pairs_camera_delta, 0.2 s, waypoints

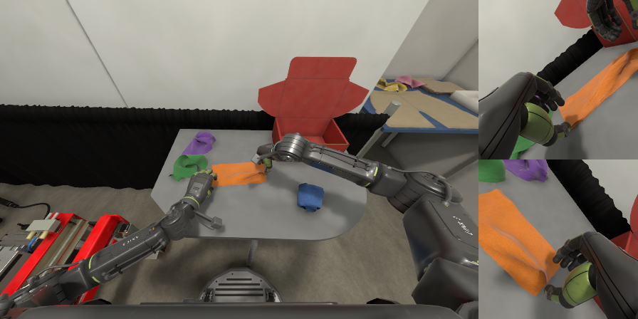R 99 28 653, 1 67 75, -35 -70 63, 37, tips 15 21 124, 21 73 125, 4 73 125, -13 73 122, -28 76 109. L -106 96 631, 14 10 98, -20 98 -7, 27, tips 15 -26 124, 21 -68 125, 4 -68 125, -13 -69 122, -28 -71 109. Base. Head 0 48. Camera 1360, 0 -67 -74

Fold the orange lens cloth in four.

R: position x=+9 y=-19 z=-12 rotation rx=-0.1 ry=-9.7 rz=-10.7 grip=+1 thumb thumb_x=+0 thumb_y=-1 thumb_z=+0 index index_x=+0 index_y=-1 index_z=+0 middle middle_x=+0 middle_y=-1 middle_z=+0 ring ring_x=+0 ring_y=-1 ring_z=+0 little little_x=+0 little_y=-1 little_z=+0 | L: position x=-15 y=-13 z=-29 rotation rx=-6.8 ry=+2.4 rz=+5.9 grip=+6 thumb thumb_x=+0 thumb_y=+3 thumb_z=+0 index index_x=+0 index_y=-1 index_z=+0 middle middle_x=+0 middle_y=-2 middle_z=+0 ring ring_x=+0 ring_y=-2 ring_z=+0 little little_x=+0 little_y=-2 little_z=+0 | base forward=-1 left=-1 turn_left=+0.0
